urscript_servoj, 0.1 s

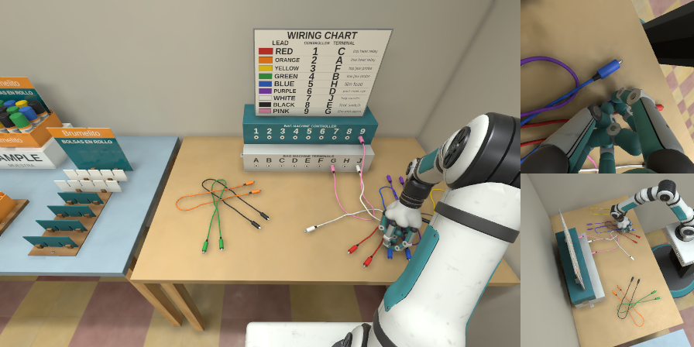R joints 32 31 107 -4 63 -115, 415 -234 851, -33 14 -93, 9 99 11, 16, tips 0 24 107, 19 -2 147, 12 13 147, 4 -6 127, 22 10 82. Torso joints 608. Base. Head 0 45. Camera 23 185 1557, 71 0 -71, 0 -100 0
servoj([0.5502, 0.5333, 1.8709, -0.0649, 1.1010, -2.0148])
rq_move(229)
set_thumb([0.000, 0.024, 0.107])
set_index([0.019, -0.002, 0.147])
set_middle([0.012, 0.013, 0.147])
set_ring([0.004, -0.006, 0.127])
set_little([0.022, 0.010, 0.082])
set_torso([0.608])
set_base([0.000, 0.000, 0.0000])
set_head([0.0011, 0.7847])

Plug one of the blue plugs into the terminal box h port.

rq_move(217)
set_thumb([0.000, 0.028, 0.100])
set_index([0.017, 0.003, 0.146])
set_middle([0.014, 0.008, 0.146])
set_ring([0.009, -0.013, 0.115])
set_little([0.020, 0.007, 0.093])
set_base([0.000, 0.000, 0.0001])
